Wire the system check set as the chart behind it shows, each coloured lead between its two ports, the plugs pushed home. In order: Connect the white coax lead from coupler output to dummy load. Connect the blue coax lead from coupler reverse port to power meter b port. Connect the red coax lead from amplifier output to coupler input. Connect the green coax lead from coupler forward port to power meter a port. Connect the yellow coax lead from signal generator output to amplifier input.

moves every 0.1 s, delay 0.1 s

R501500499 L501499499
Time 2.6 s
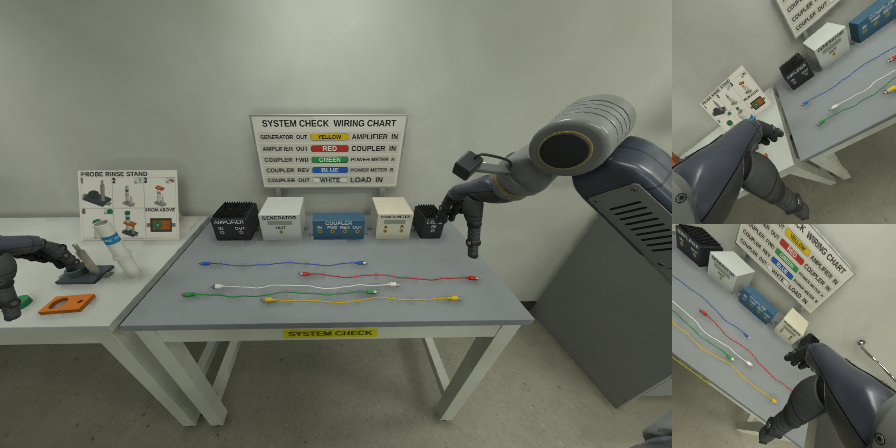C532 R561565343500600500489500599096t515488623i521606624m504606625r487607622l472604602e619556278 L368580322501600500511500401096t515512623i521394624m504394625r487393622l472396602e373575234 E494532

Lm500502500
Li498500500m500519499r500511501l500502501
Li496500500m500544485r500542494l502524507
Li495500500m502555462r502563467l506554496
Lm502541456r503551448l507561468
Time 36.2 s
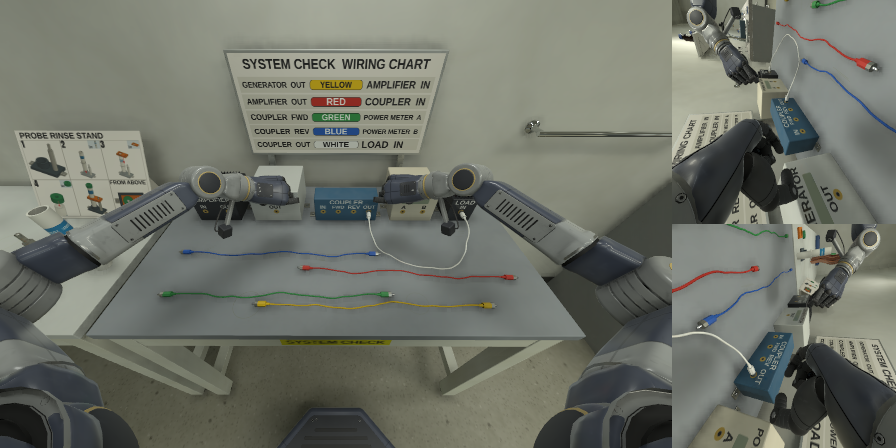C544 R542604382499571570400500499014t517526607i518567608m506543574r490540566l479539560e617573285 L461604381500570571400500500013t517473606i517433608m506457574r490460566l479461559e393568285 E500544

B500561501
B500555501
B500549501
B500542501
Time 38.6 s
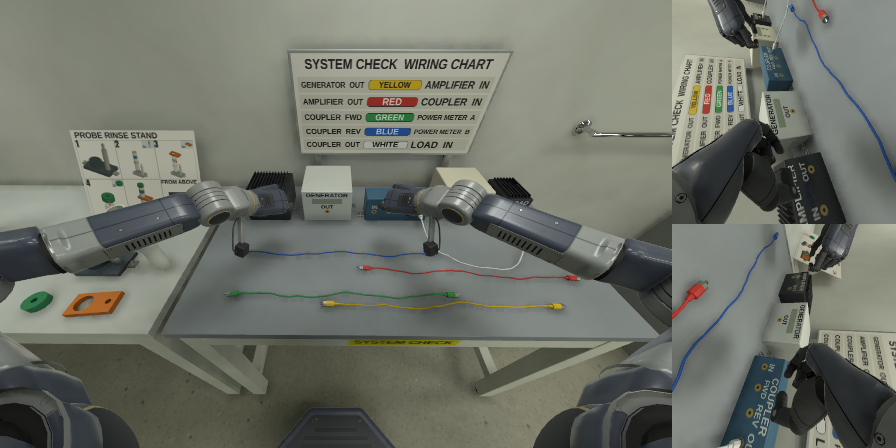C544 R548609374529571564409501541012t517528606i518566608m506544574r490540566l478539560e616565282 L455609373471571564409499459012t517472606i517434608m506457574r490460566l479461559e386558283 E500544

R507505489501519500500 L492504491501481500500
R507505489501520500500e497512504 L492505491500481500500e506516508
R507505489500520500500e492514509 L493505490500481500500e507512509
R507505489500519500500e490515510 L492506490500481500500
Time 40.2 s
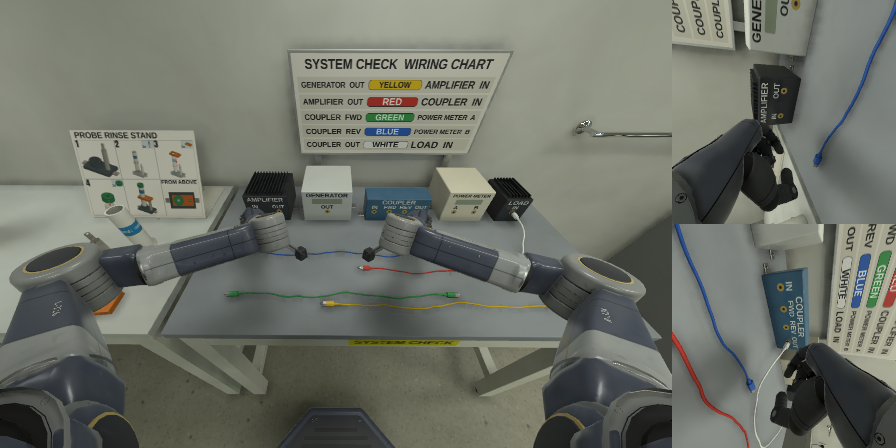C544 R565620355570571504495499600012t517528606i518566608m506544574r490540566l478539560e601582295 L437620358430571506492500400012t517472606i517434608m506457574r490460566l479461559e400576296 E500544

R526518508 L475518509
R520514507500501500500 L481514508500499500500
R512508504 L488507505
R505503501 L496503501
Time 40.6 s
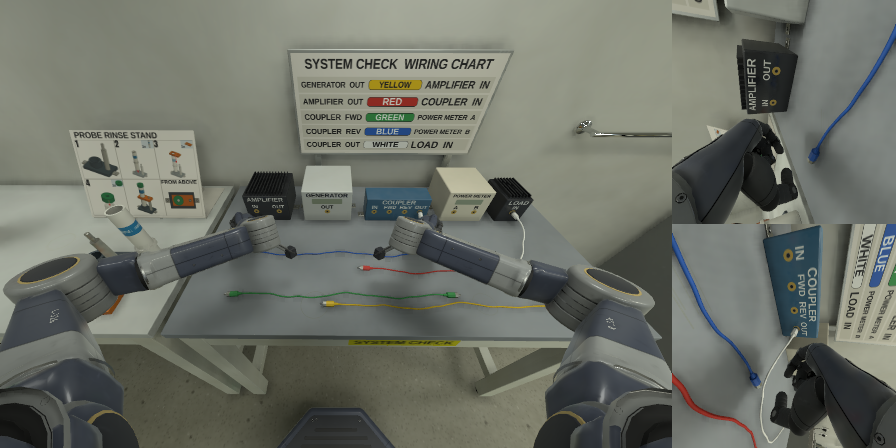C544 R575628359571571498502500600012t517528606i518566608m506544574r490540566l478539560e604585291 L427628362429571501498500400012t517472606i517434608m506457574r490460566l479461559e397580293 E500544

hold
hold
hold
R500509500 L501508499
R501519500 L501518499
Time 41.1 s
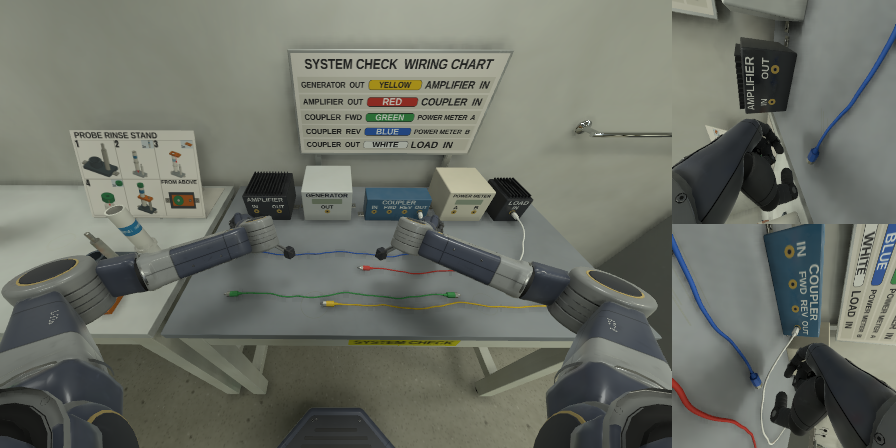C544 R576628359571571499502500600012t517528606i518566608m506544574r490540566l478539560e605586290 L427628362429571501498500400012t517472606i517434608m506457574r490460566l479461559e397580293 E500544

R501525500501499500500e498509498 L502525499e505510501
R501526500 L502526499e505510501
R500521499 L501521499e504511499
R499515498 L501515498e503506500
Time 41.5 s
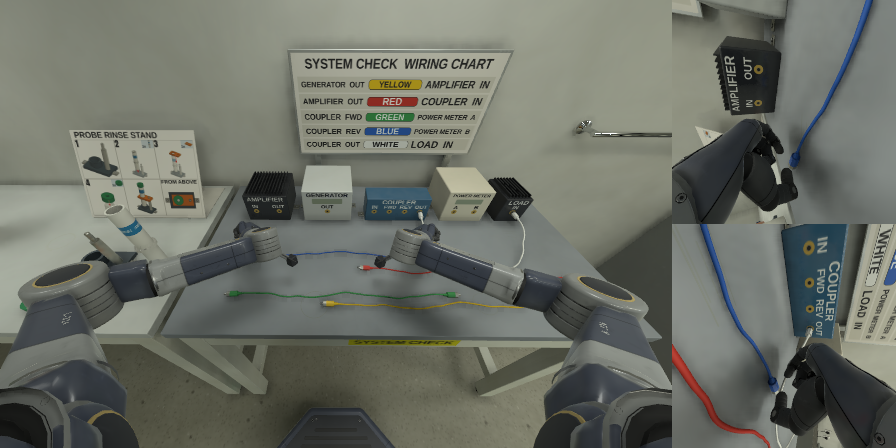C544 R576638359571571500501499600012t517528606i518566608m506544574r490540566l478539560e604589289 L428638362429570501498500400012t517472606i517434608m506457574r490460566l479461559e399584293 E500544

R500507499 L500507498e502503500
L500502499
R500502499
hold
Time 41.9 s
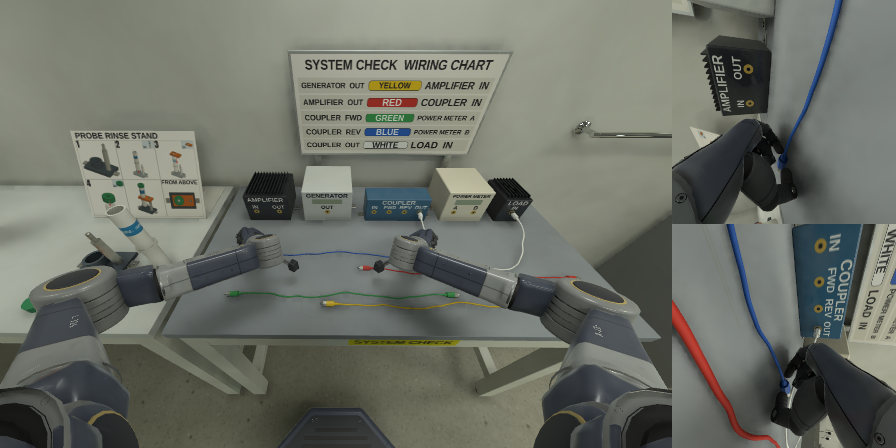C544 R576642360571571500501499600012t517528606i517566608m506544574r490540566l478539560e603591289 L428642362429571502498501400012t517472606i517434608m506457574r490460566l479461559e400586293 E500544

Lt501500500
R500501499t501499501i500499500 L501501499
R500500498 L501500499
Lt501500501
L501500499
hold
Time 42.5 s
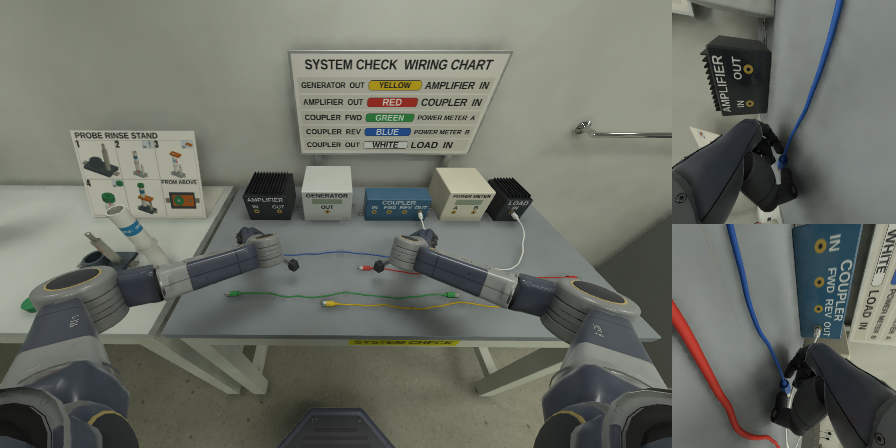C544 R576642359571571500501499600012t517528606i517566608m506544574r490540566l478539560e603591289 L428642362429571502498500400012t517472606i517434608m506457574r490460566l479461559e400586293 E500544

hold
Rt501503501i500496500 Lt501496500i500504500
Rt501504500i501495500 Lt501495500i501505500
Li501505500
Rt501503500i501495500 Li501505500
Ri500495500 Li500505500
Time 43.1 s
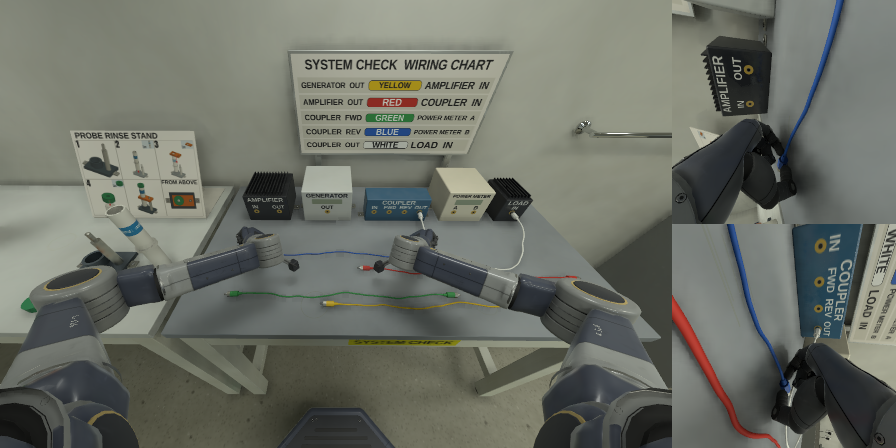C544 R576642359571571500501499600007t517531606i518562608m506544574r490540566l478539560e603591289 L428642362429571502498500400006t517468606i518438608m506457574r490460566l479461559e400586293 E500544

Rt500502500 Lt500499500i500505500
Rt500499499i500499499 Lt500502500i500501500
Rt501504497i501495497m500500498r500500498l501500498 Lt501497498i501504498m500500499r500500499l500500499
Rt501508496i502491495m500500497r500500497 Lt501492496i501508495m500500497r500500497l500500497
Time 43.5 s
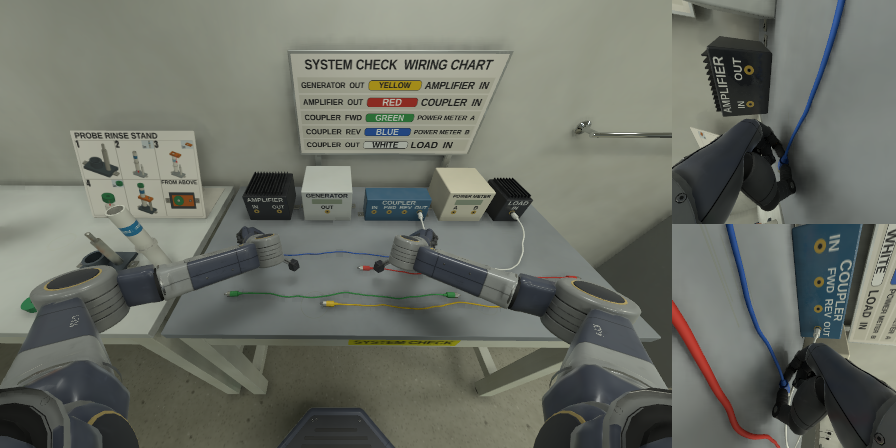C544 R576642359571571500501499600004t517532606i518559607m506544574r490540566l478539560e603591289 L428642362429571502498501400004t517468606i518441608m506457574r490460566l479461559e400586293 E500544

Rt501510496i502490495m500500497l501501497 Lt501489495i502510494l501500497
R499499499t501510496i502489495m500500497r500500497 L500499498m500500497r500500497
R499493499t501511496m500500497r500500497l501500497 L501493498t501489495i502511494m500500497r500500497l501499497
R499487497t501511495m500500497r500500497l500500498 L501486497t501491496i502510495m500500497
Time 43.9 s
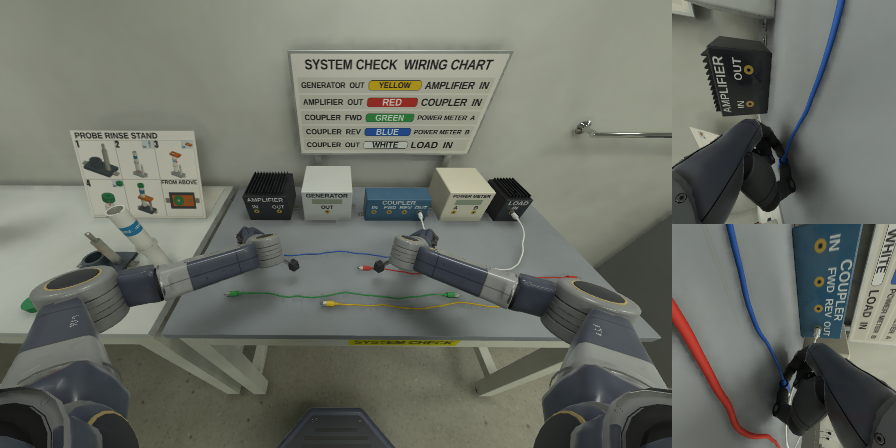C544 R576642359571571500501499600003t518534606i519558607m506544571r490540563l479540557e603591289 L428642362429571502498500400002t518466606i518441607m506457571r490460563l479461557e400586293 E500544

R499484488t501508497i502492496m500500497r500500497l500500498 L501484488t500495498i501507497m500500497r500500497l500500498
R499486478500500500500t500504498i501495497m500500497r500501497l500500498 L501486478t500496498i501506497m500500497r500500497l500500498
R499489471m500500497l500501498 L501490471m500500497l500500498e490496492
R499493467t500506497i500493496m500500497r500501497l500501498 L500493468t500495498m500500497r500499498l500499498
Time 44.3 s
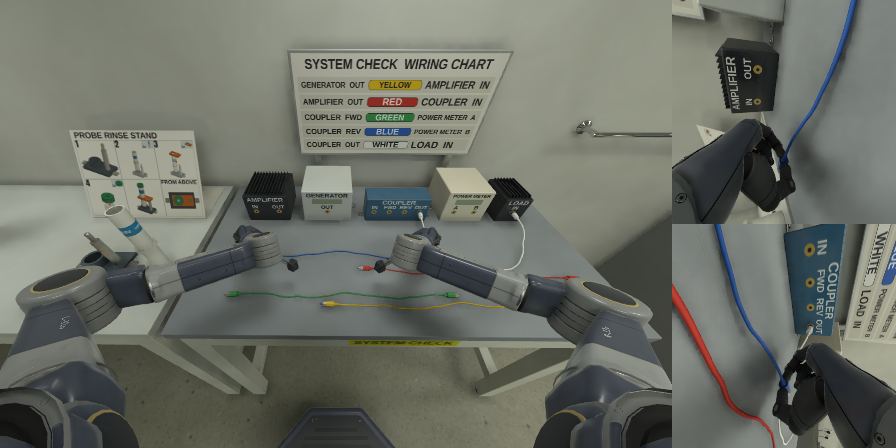C544 R575636354571571500501500600002t518534606i519558608m506544567r490540559l479540554e606590287 L429636357429571502498500400002t518466606i518442608m506457567r491460559l479461554e397585290 E500544

R499495466t501507497i501492496l500501498e509500489 L500495467t500494497i501507496m500499498
R499493468t501508496i502491495m500501498r500501498 L501494468t501493497i502508496r499499499l500499499
R497483474t501509495l500501499 L503484474t501491496i502509495m500499499r499499499l500499499
R495472482t501510495i502489494r499502499 L505472481t501490495i502510494m500499499
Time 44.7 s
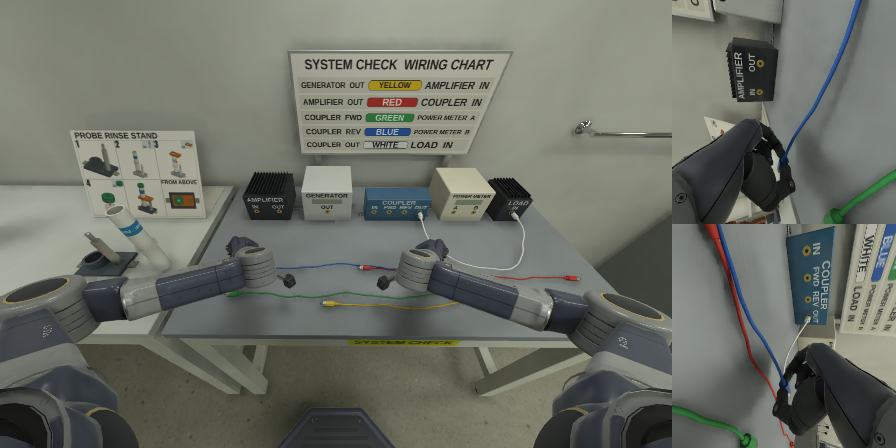C544 R575633340570571500501499600002t518534606i519558608m506544564r490541557l478541552e610590282 L429633343429571502498501400003t518466606i518442608m506456564r490459557l479459552e393584286 E500544

R492464492500497500500t501511495 L508464491499503500500t501489494i502511493r500499499l500499499e500485506
R488462500499493500500 L512463499499507500500r500499499e500481508
R485469505499488499500t501509495i502490494 L515469504500511500500t501491496i502510495e500483506
R484478507500484499500t501505497i501493496 L517478507500515500500t500495498i499507497r500498499e498487502
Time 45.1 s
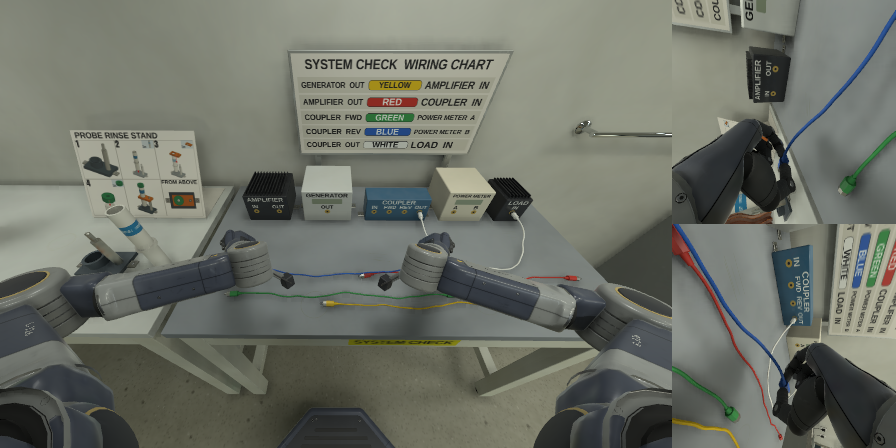C544 R571619337570571503496500600003t518534606i519558608m506545563r490543556l478542551e610586284 L432619339430571505493500400003t518466606i520442608m506455563r490458556l478458551e392579287 E500544

R485485508500482500500t500504498i500495497 L517484508500518500500t500496498i499506497e496488498
R485488508500482500500 L516487507500518500500e493489495
R485489508501482500500t500505498i501494497 L516489507500518500500e493489494
R484490508500481501500t501506497i502493496 L516490508500519500500
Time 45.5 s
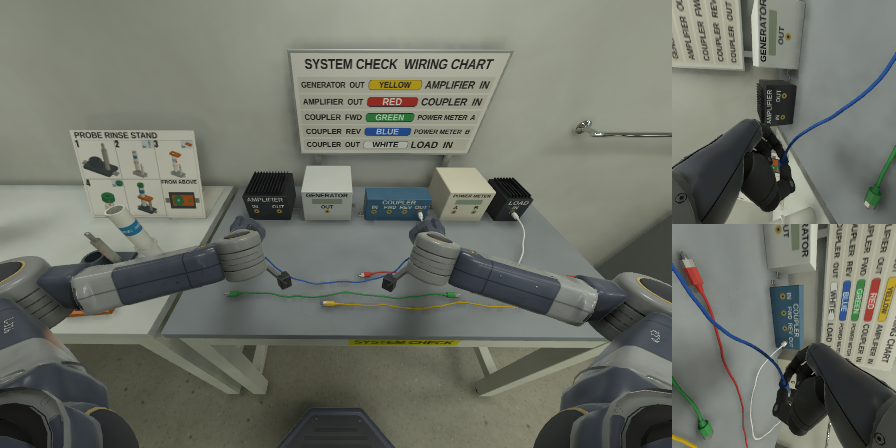C544 R563611342567570523467500594003t518534606i518558608m506545563r490543556l478542551e613579283 L441611344434571524465500406003t517466606i518442608m506455563r490457555l478458550e390572286 E500544

R485490509500481501500t500505498i501494497e509489491 L515489508500519500500t501494497i502507496
R485489509500481500500t501506497i501493496 L515489507500519500500t501493497i502508495
R486489508500481500500t501507496i501492495 L515489507500519499500t501492496i502510494
R486489508501481501500t501509496i502490495 L515489508501518499500t501490495
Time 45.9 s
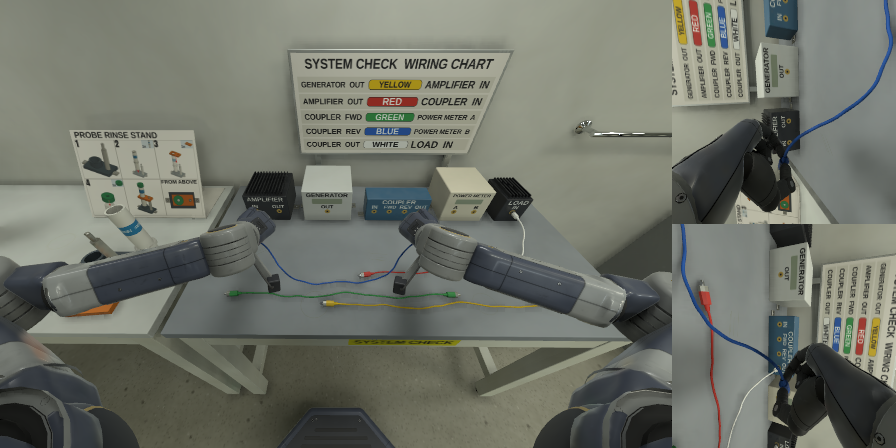C544 R557607346559571539445500583003t518534606i518558608m506545563r490543556l478542551e616575281 L447607348441571540443499418003t518466606i519442608m506455563r490457555l478458550e387569283 E500544

R486489509501482501500t501510495i502489494 L515489508501518500500t501489495i501511493
R486489509500482500500t501511494i502488493 L515489508500519500500e495490492
R486489509500481500500 L515490509500519499500e496487493
R486489509500481500500 L515490509500518499500e496488495
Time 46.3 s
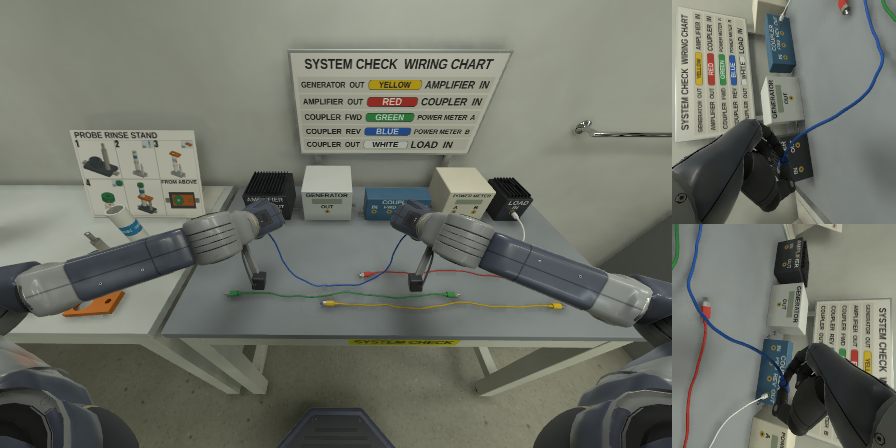C544 R549602351544570555422500562003t518534606i518558608m506545563r490543556l478542551e619571276 L455602353457571556420499440003t518466606i518442608m506455563r490456555l478458550e384565279 E500544

R486490509500481501500 L515489508500518500500
R486489509500481501500 L515489508500519500500
R486489509500481500500 L515490509500519500500
R486489510500481500500e499485503 L514489509500519500500
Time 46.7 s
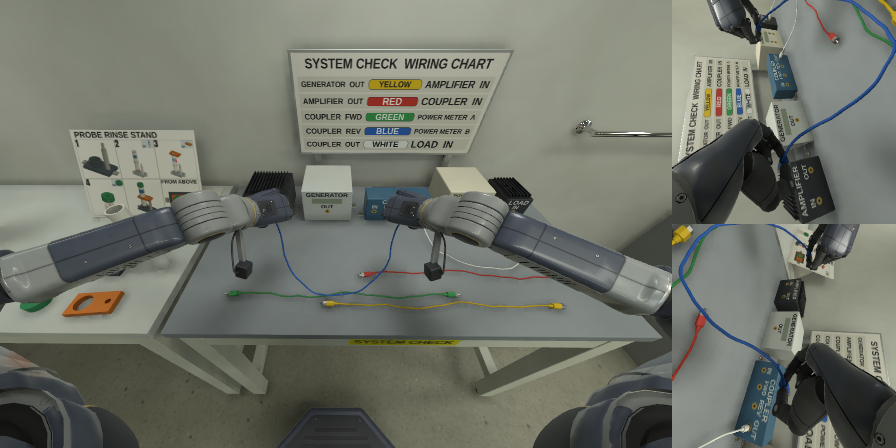C544 R543598355529571564409500541003t518534606i518558608m506545563r490543556l478542551e620567275 L462598356472571565408499461003t518466606i518442608m506455563r490456555l478458550e383560278 E500544

R486489510500481500500e498488505 L514489509500519499500
R487490510500482500500e496496508 L514490509500518499500
R488491509500484501500e494503510 L513491508500516500500
R489492507500486501500e495506509 L511491506500514500500
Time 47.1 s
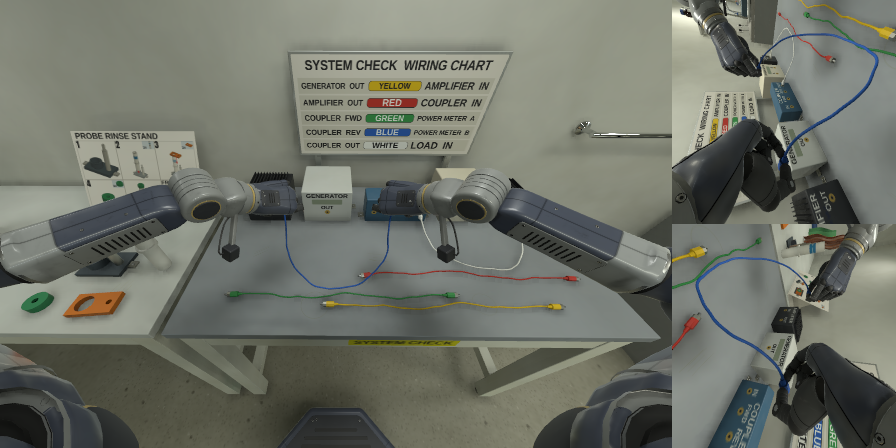C544 R537594361510571570401501514003t518534606i518558608m506545563r490543556l478542551e619563277 L469594361491571570401500487003t518466606i518442608m506455563r490456555l478458550e384556279 E500544

R493495503501491500500 L507495503500509500500
Rt500509496i502490494 Lt501491496i502510494
Rt500508496i502491495 L500499498t501492496i502509494
Rt500504498i501494497m500500499 Lt500496498i501506497
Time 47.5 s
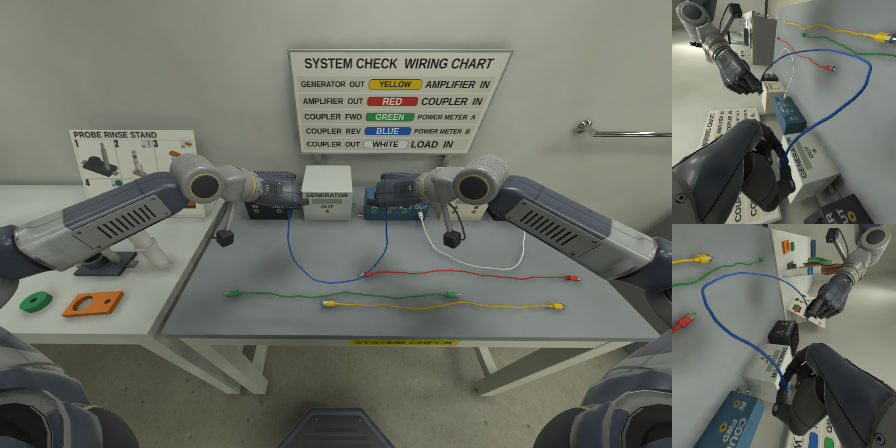C544 R533591363501570571400500500003t518534606i518558608m506545563r490543556l478542551e618564279 L472591363501571571400500501003t518466606i518442608m506455563r490456555l478458550e386558282 E500544

hold
hold
hold
hold
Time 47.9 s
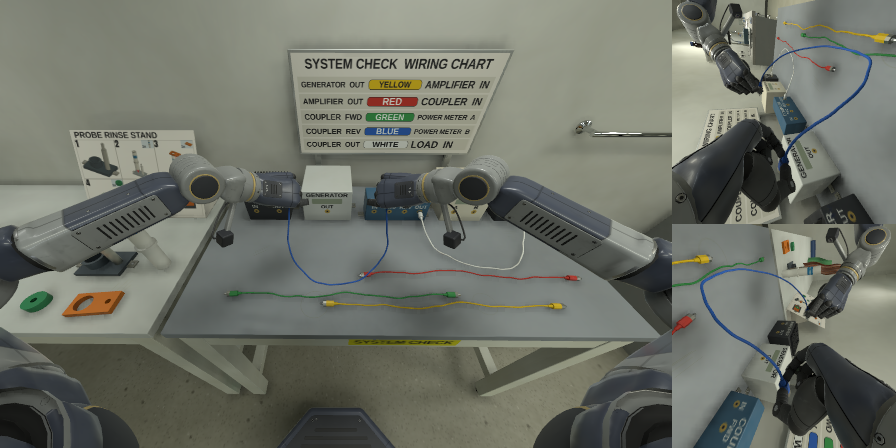C544 R533591363501570571400500501003t518533606i518558608m506545562r490543556l478542551e618564280 L472591363500571571400500501003t518466606i518442608m506455563r490456555l478458550e386558282 E500544

hold
B500499500
B500493500
B500482500
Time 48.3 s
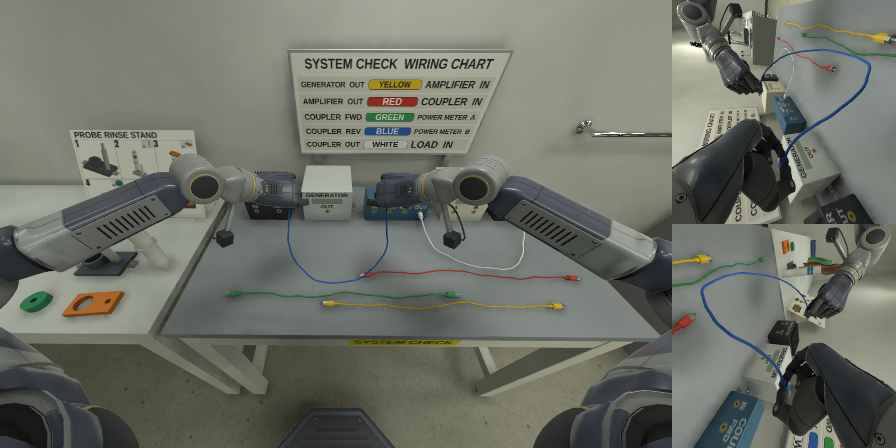C544 R533591363501570571400500501003t518533606i518558608m506545562r490543556l478542551e618564280 L472591363500571571400500501003t518466606i518442608m506455563r490456555l478458550e386558282 E500544

B500470501
B500460501
B500451500
R502500499 B500444500
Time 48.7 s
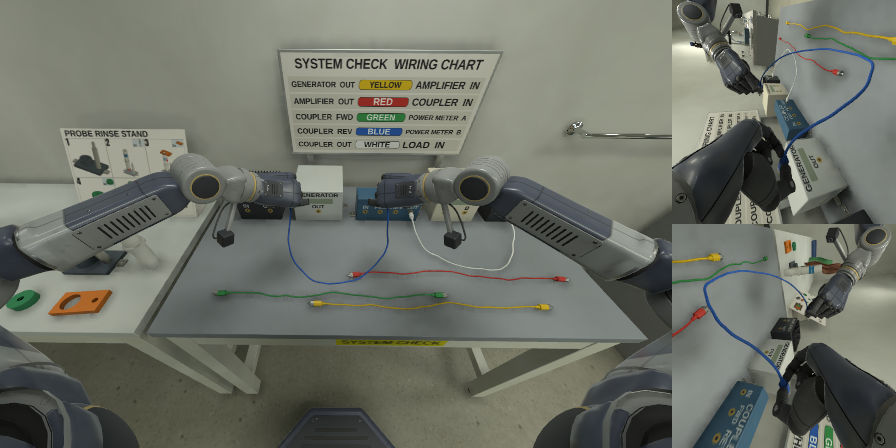C544 R534591363501570571400501501003t518533606i518558608m506545562r490543556l478542551e619564279 L473591363501571571400500501003t518466606i518442608m506455563r490456555l478458550e387558282 E500544

B501439501
B501436501
B500434500
B500435500
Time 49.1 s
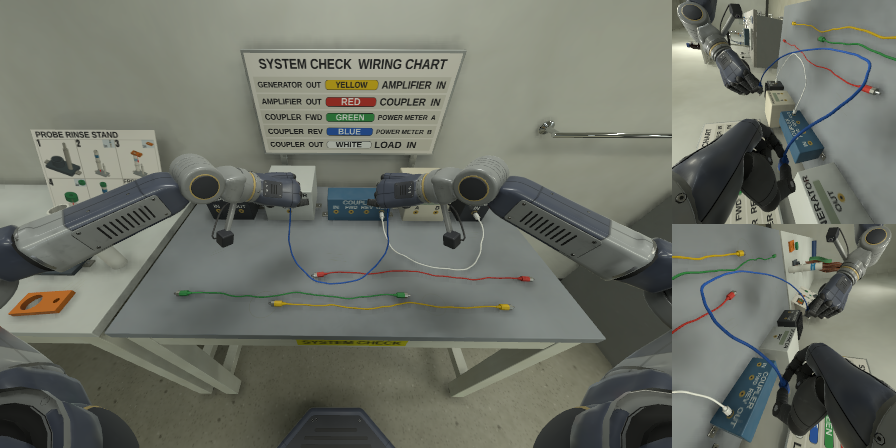C544 R533592363501570571400500501003t518533606i518558608m506545562r490543556l478542551e622564279 L472591363501571571400500501003t518466606i518442608m506455563r490456555l478458550e390558282 E500544

B500438501
B500442501
B500448500
B500457500
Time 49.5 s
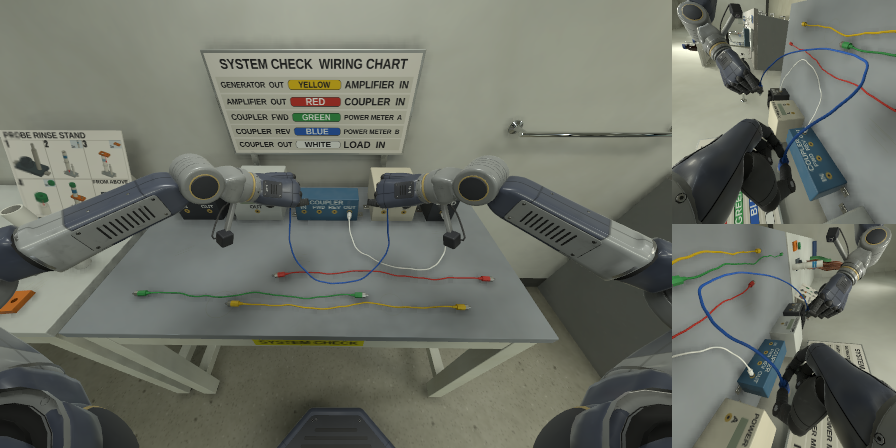C544 R533592363500570571400500501003t518533606i518558608m506545562r490543556l478542551e617564280 L472591363500571571400500501003t518466606i518442608m506455563r490456555l478458550e385558282 E500544

B500467501
B500477501
B500488500
hold
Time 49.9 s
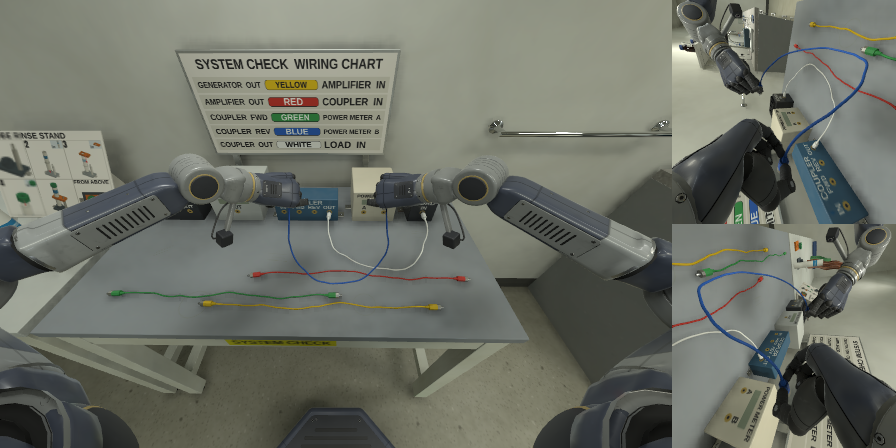C544 R533592363500570571400500501003t518533606i518558608m506545562r490543556l478542551e616564280 L472591363500571571400499501003t518466606i518442608m506455563r490456555l478458550e384558281 E500544

hold
hold
hold
hold
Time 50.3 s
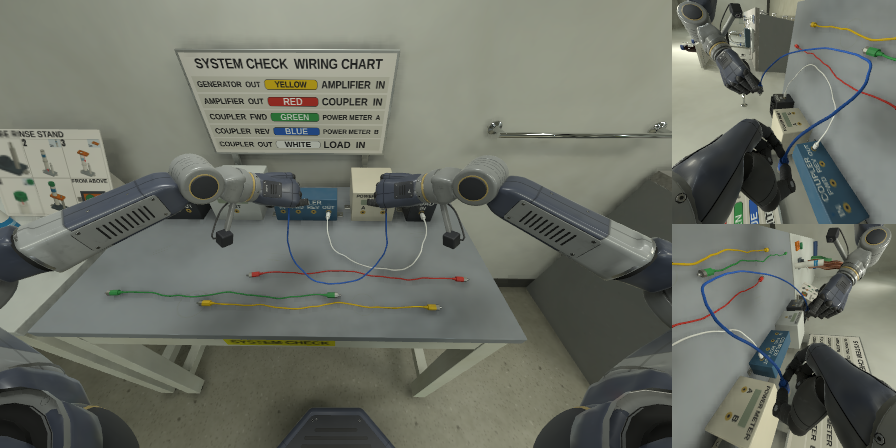C544 R533591363501570571400500501003t518533606i518558608m506545562r490543556l478542551e618564280 L472591363500571571400500501003t518466606i518442608m506455563r490456555l478458550e386558282 E500544

R504506503t500505498i502493496m500500501 L504506503t500495498i501507496
R505514509t500507496i502491494 L506514509t500493497i502509495
R509524517 L509524517i502509494
R512532523t500509496i502490494e497515503 L512532523t500491496i502510494e515517520
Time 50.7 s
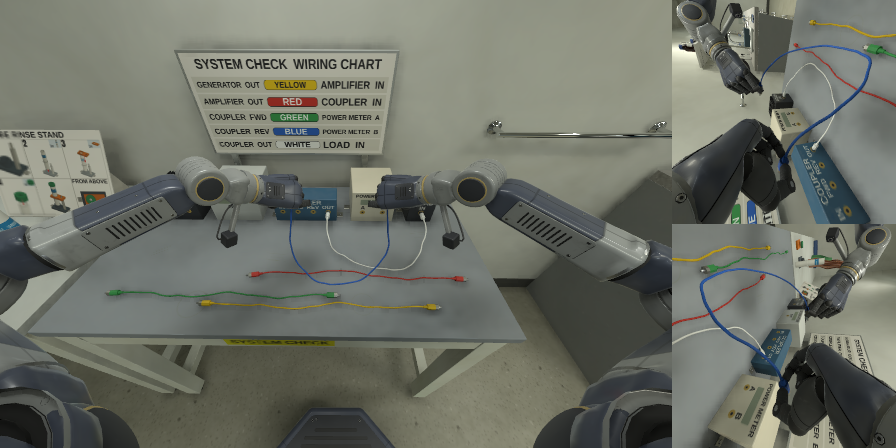C544 R534594365501570571400500501003t518533606i519558608m506545563r490543556l478542551e617567280 L474594365500571571400500501003t518467606i518442608m506455563r490456555l478458550e387560284 E500544

R515536525e493524505 L515536525t501490496i502511494e518519521
R515536525500501500500t500510496i501489494e490530506 L515536525t501488494i503513492e520521521
R511533524t501509496i500490494e488526508 L511534524t501486493i503515491e520523518
R507529523i501489494e487520511 L507529523t502484492i504516489e519522513
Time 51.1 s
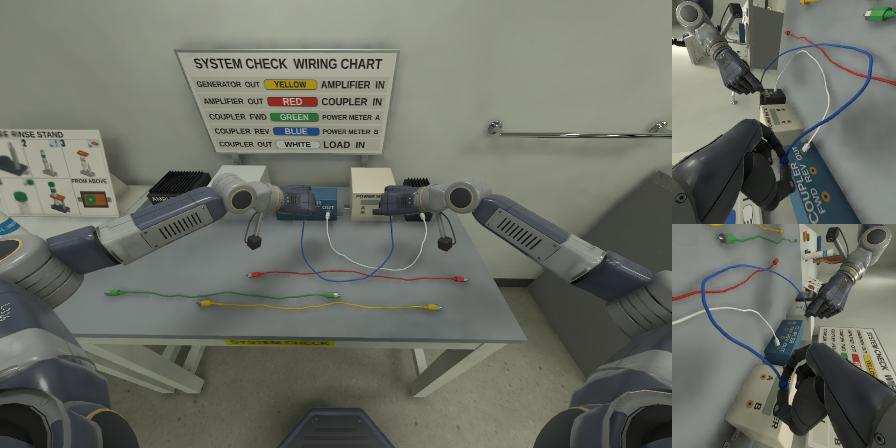C544 R541612377501571571400500501003t516533607i518558608m506545563r490543556l478542551e613579283 L480611377500571570400500501003t517466606i518442608m506455563r490456555l478458550e396571294 E500544

R503523520i502490494e486516511 L503523520t502482491i504518488e515519511
R500517516e488511511 L501518516t502481489i504519486e513515508
R500509510 L500510509t502482491i504518488e508511504
R500503503 L500503503t501487494i503514491m500500499e504505502
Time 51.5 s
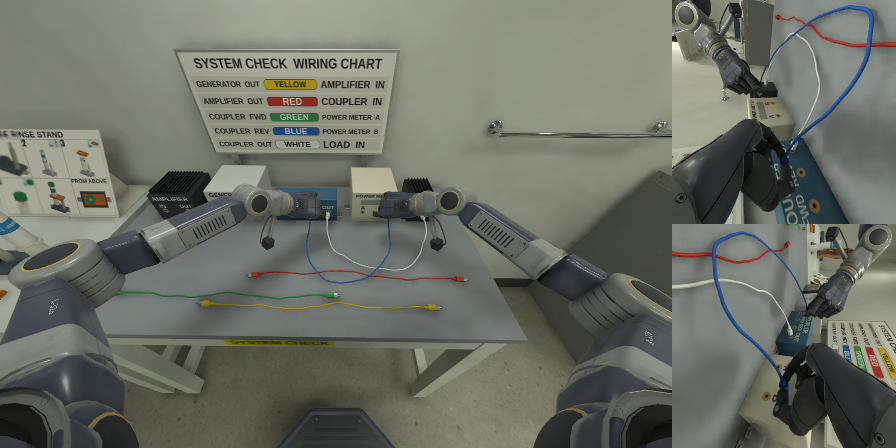C544 R542620385501571571400500501003t517533607i518558608m506545563r490543556l478542551e609584286 L481621385500571570400500501003t517466607i518442608m506455563r490456555l478458550e401576297 E500544

Lt501491496i502510494e502501501
hold
hold
hold
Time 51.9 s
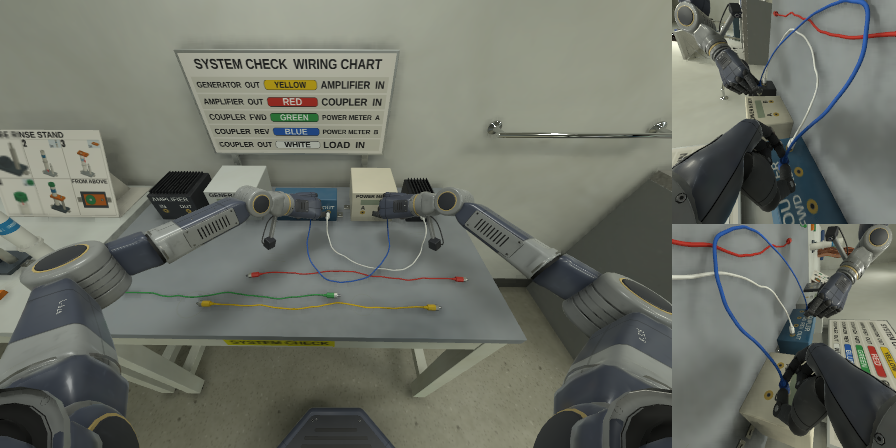C544 R542622386501571571400500501003t517533607i518558608m506545563r490543556l478542551e609584286 L482622387500571571400500501003t517466607i519442609m506455562r490456555l478458550e402577298 E500544

R499505501 L500505501501500500500
R499512502499500500500 L500512502502499500500
R498518503 L501518502502497500500
R498519504499499500500 L501520503503496500500e505507502
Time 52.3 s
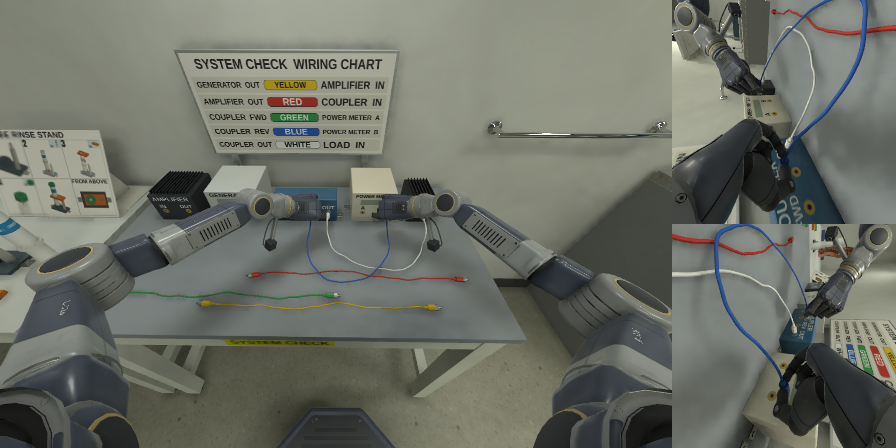C544 R542624387501571570400500501003t517533607i518558608m506545563r490543556l478542551e608586287 L482624387500570572400500500003t517466607i520442609m506455562r490456555l478458550e402579297 E500544

R499515506 L501516504e506506503
R500510506499500500500 L500510505501499500500
R500505504 L500504504501499500500
R500501501
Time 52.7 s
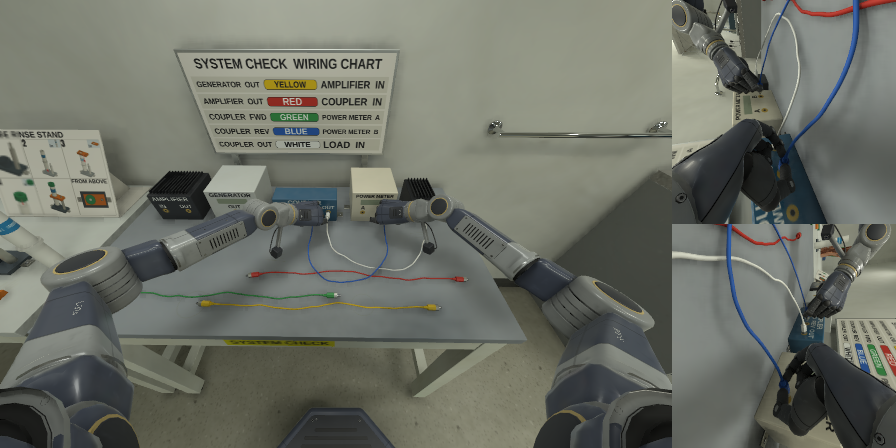C544 R542631389500572569400500501003t517533607i518558608m506545563r490543556l478542551e604590288 L482631390497568573400500496003t517466607i520442609m506455562r490456555l478458550e404581298 E500544

R499499500 L500499499
hold
hold
hold
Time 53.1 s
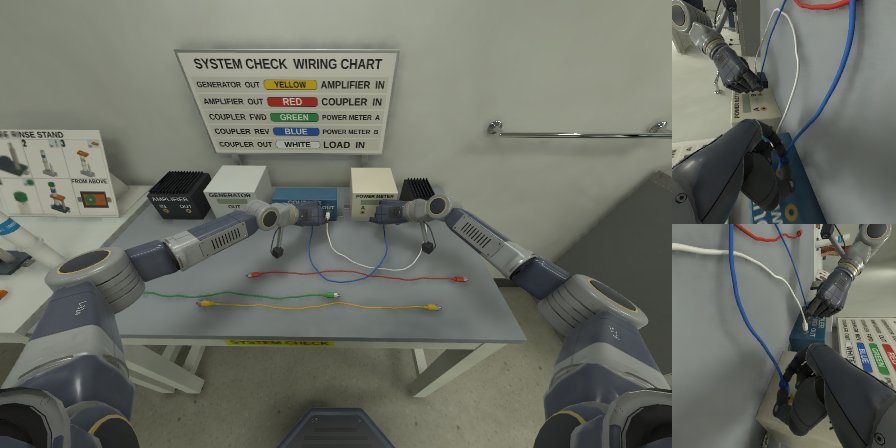C544 R542632390501572569400500501003t517533607i518558608m506545563r490543556l478542551e603590289 L482632390497568574400500496003t517466607i520442609m506455562r490456555l478458550e405582298 E500544

hold
hold
R500498498
L500499499
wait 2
R500499500501499500500 L500499499498504500500
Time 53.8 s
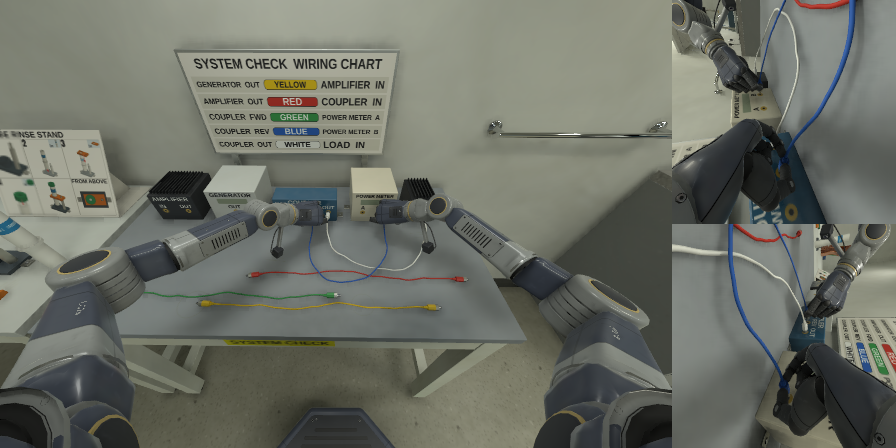C544 R542632390501572569400500501003t517533607i518558608m506545563r490543556l478542551e604590289 L482632391497568574400500496003t517466607i520442609m506455562r490456555l478458550e405582298 E500544

R500499501501497500500 L500499499496507500500
R500500502 L500498500497506499500
R500499503 L501498502499504499500
R500499503 L501499503t502491496m500500501
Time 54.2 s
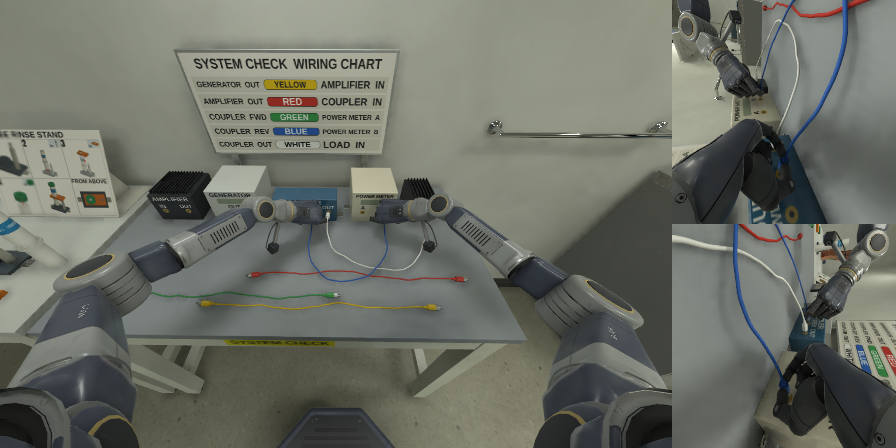C544 R542632391499572570400500498003t517533607i518558608m506545563r490543556l478542551e603591289 L482631391503570571400501503003t517466607i520442609m506455562r490456555l478458550e406584298 E500544

R500499503 L500499504
R500499503t501510495i502489493 L499499503
R500499503501499500500t501512494i503487492 L499500502
Rt501514493i503486491 L500500502500501500500i500511493
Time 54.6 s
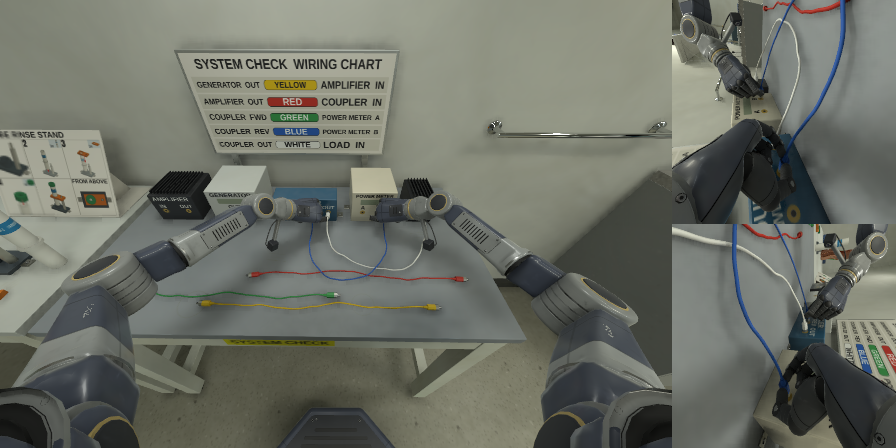C544 R542632393498572570400500497003t518533607i518558608m506545563r490543556l478542551e602591291 L482631393504570571400501504003t519467607i520442608m506455563r490456555l478458550e408586299 E500544

R501499503500499500500t501516492i504484490 L500499503t501488494i501512492
R501499504t501518490i504483488 L499499504500501500500t502486493i503514491
R501499504t501520489i504481487 L498499504500501500500t501484491i503515490
R501500504 Lt501482490i503517489
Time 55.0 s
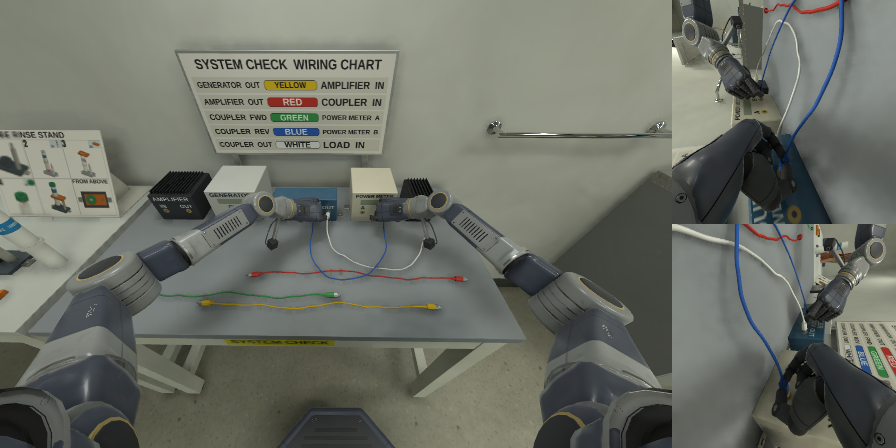C544 R542631393497572570400500496003t519533607i518558608m506545563r490543556l478542551e601591292 L482631394505571571400501506003t520467607i519443608m506455563r490456555l478458550e408586300 E500544

Lt501480489i503518487
hold
hold
R500500504501500500500 L499500504
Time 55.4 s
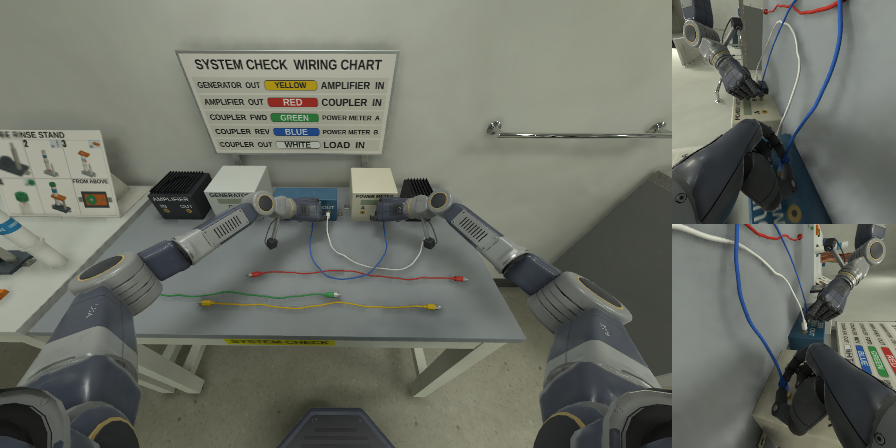C544 R542632394497572570400500496003t519533607i519558608m506545563r490543556l478542551e601591292 L482631394505571570400501507003t519467607i519443608m506455563r490456555l478458550e409587300 E500544

R500500504502501500500
R500500505502501500500 L499499505
R501500506502500500500 L499499505500499501500
R501499506502500500500 L499499506
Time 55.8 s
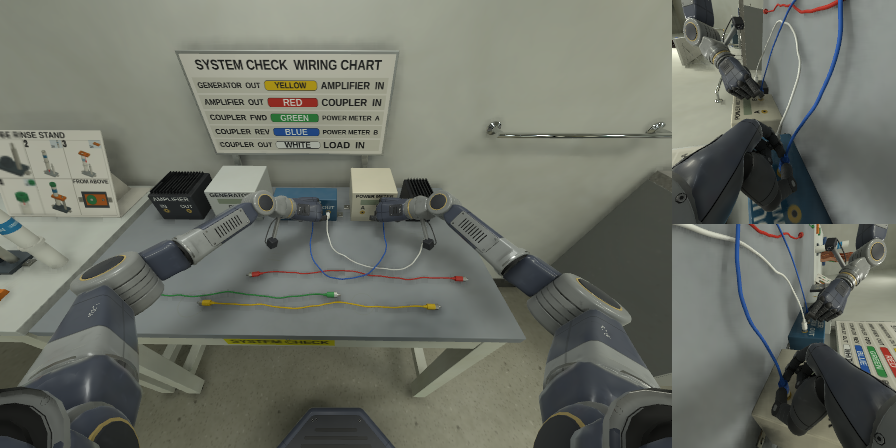C544 R542632394497571571400500496003t519533607i519558608m506545563r490543556l478542551e601592292 L482631395505571570400501507003t520467607i519443608m506455563r490456555l478458550e409587301 E500544

R501499507502501500500 L499499507501499500500
R501499508503501500500 L499499507
R501500508 L498500508
R501500508502500500500 L498500508
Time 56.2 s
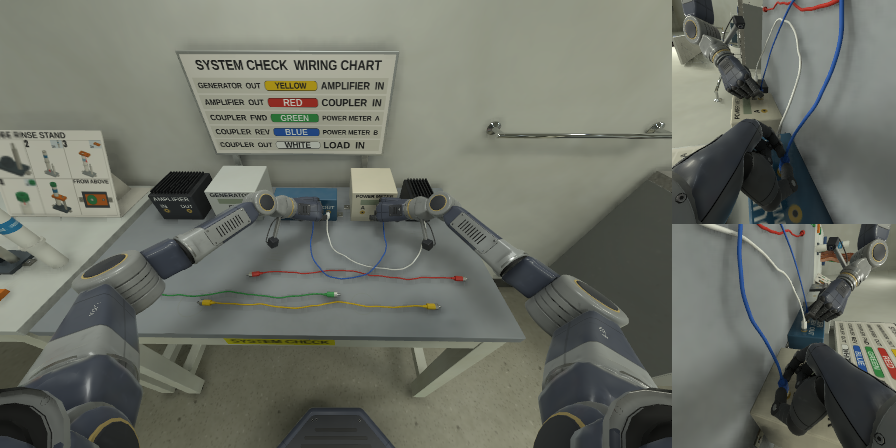C544 R542632395497568573400500497003t520533607i519557608m506545563r490543556l478542551e600593292 L482632395505571570400500506003t520467606i519443607m506455563r490456555l478458550e410587302 E500544

R501500507502500500500 L499499509
R501499507503500500500 L498499509
R501500506 L498499508
hold
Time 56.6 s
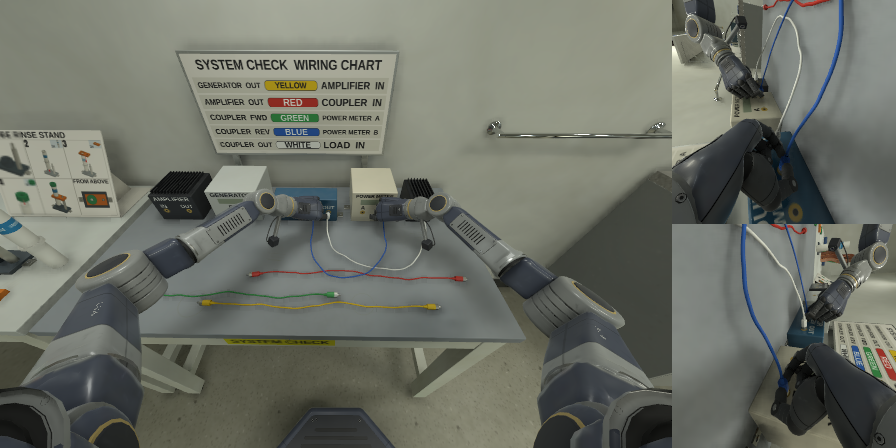C544 R542632396497566575400500496003t520533607i519557607m506545563r490543556l478542551e600594292 L482632396505571570400500506003t520467606i519443607m506455563r490456555l478458550e411587302 E500544

R500499505501501500500
Re500496503
L499500506
hold
